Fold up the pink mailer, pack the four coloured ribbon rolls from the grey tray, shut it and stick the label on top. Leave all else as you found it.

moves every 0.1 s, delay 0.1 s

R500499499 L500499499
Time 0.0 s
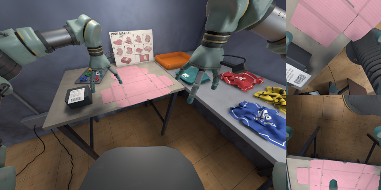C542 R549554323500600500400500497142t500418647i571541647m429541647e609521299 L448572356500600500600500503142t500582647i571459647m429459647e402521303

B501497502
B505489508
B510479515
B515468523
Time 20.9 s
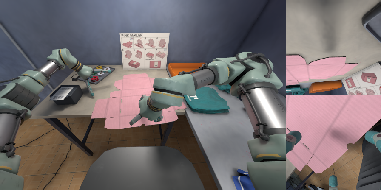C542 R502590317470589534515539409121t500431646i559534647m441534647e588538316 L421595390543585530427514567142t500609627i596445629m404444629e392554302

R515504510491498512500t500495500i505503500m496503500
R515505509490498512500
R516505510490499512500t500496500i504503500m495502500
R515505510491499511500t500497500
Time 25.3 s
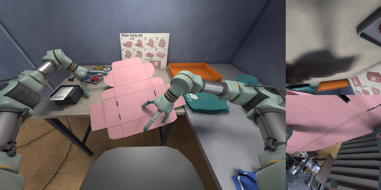C542 R511604321453588492549518414142t500418646i570540647m429541647e606558308 L415595389547584526435514574142t500609627i596445629m404444628e393552304

Ri503496499 L486490501499495505500m500501500
R501503502502500501500 L481486503498493506500m498500499
R501503501504499502500i503496499 L481486503498493506500
R502504501505499503500 L487490502499495505500m499499499
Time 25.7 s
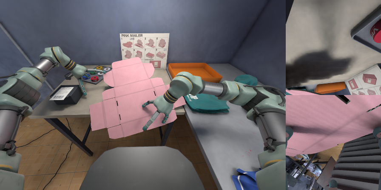C542 R511604322453588495548521415142t500418647i570541647m429541647e607558308 L409592390541587527429511570142t500609627i596445629m405445629e396548306

R502504500506498504500
R502504500506498504500i504496500
R502504500506497504500 L501499499500500500500
R502504501506497504500 L501499498
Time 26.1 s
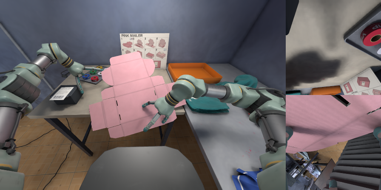C542 R511605321450587501549529418142t500418647i570541647m429541647e609560305 L406590391537589528427509568142t500609627i596445629m404445628e396547306

R502504501506498503500t500499500i504496499
R501503501504499502500
hold
hold
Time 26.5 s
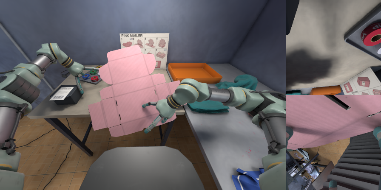C542 R512606321447585505550536422142t500418647i570540647m429541647e611561304 L406590391537589528427509568142t500609627i596445629m404445628e395547306

Ri505497499
hold
L507500498500501498500
L518501495500502495500
Rt500498499 L528502492500504492500
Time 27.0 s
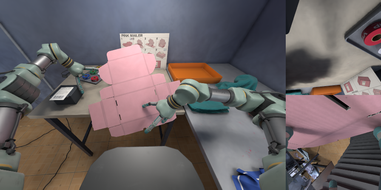C542 R512606321447585505550536422142t500419647i570541647m429541647e611561304 L409591391539588527428511569142t500609627i596445629m404445628e395548305

L533503491500504490500
L534503491501504490500
L534503491501504490500
L533502491501504490500
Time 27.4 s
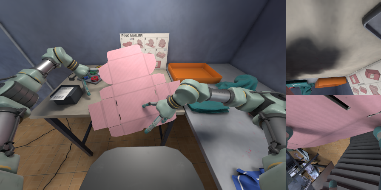C542 R512606321447585505550536422142t500418647i571540647m429541647e611561304 L421592388551582525434519572142t500609627i596445629m404445628e391553303

Ri505498499 L533502491501504490500
R500500503495500500500 L533503491501504489500
R500497505487500500500i506498498 L533503491501504490500
R500495506481501499500 L526502493501504492500
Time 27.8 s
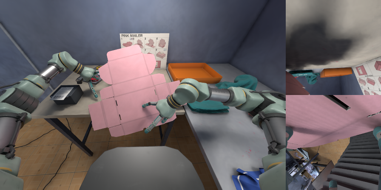C542 R512605321448585500551531420142t500418647i570540647m429541647e610561305 L434593385563574524440526576142t500609627i596445629m404445628e390559301

R499495507479502497500 L515501496
R498495506481504493500 L506500499500501498500
R496496506485506487500 L502499500500500499500
R495497505488506482500i506498498
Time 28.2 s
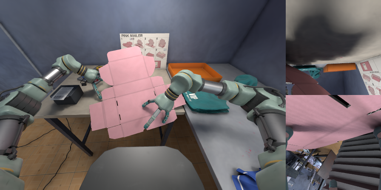C542 R511602322453587483549509413142t500419647i571541647m429541647e604558309 L438594384566572522443529577142t500609627i596445629m405445629e390561302

R494499505489506479500t500497499 L500498499
R494500504489506478500
R494500504489505478500
R495500503491504479500i501500500
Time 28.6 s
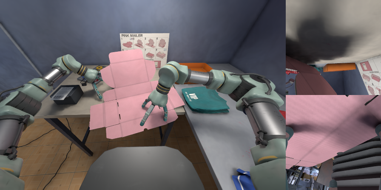C542 R509601323475594476543488411142t500418647i575539645m429541647e591548316 L438594384566572522443529577142t500609627i596445629m405446629e390561301

R496500502492503481500i498501501
R497501501493502483500i496502501 Lm499498498
R497502501494501484500i496501501
R499504501494501487500i497501501 Lm498498498
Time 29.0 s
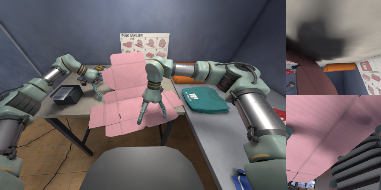C542 R508599324492595471539476411142t500417646i573540646m429541647e581542320 L438594384566572522443529577142t500609627i596445629m405446629e390561301

R500506500 Lm498498498
hold
hold
Rt500498500
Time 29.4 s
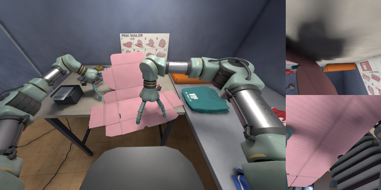C542 R507599324499596470537473411142t500418646i571541647m429541647e575539321 L438594384566572522443529577142t500609627i596445629m404445628e390561301

R503508499
R500508500495506498500 L499499500
R493508501495513499500t500498499 L496498502501499501500
R488508502494520501500 L494497503502498502500m500499499
R485508503494523502500 L493496504502498503500
